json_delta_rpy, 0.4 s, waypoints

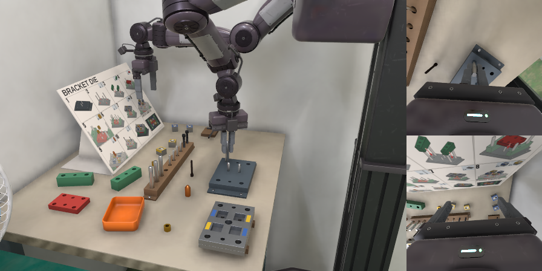R 650 -227 188, 0 0 -100, 0 -100 0, 110. L 311 -72 67, 1 -1 -100, -87 -50 0, 11. Camera 108 883 531, 26 -88 -39, -96 -28 -1

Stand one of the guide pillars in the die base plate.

{"right": {"position": {"x": -0.7, "y": 1.0, "z": 0.5}}, "left": {"position": {"x": -2.0, "y": 2.7, "z": -11.4}, "rotation": {"roll": 0.4, "pitch": 0.3, "yaw": 0.0}, "grip": 0.00}}
